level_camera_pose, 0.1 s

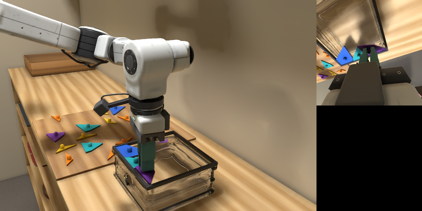R -20 333 509, 0 100 0, 31 0 -95, 11. Base. Camera 440, 1 37 93, 100 -2 0
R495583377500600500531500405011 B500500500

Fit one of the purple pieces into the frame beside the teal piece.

R494584377500600500531500405000
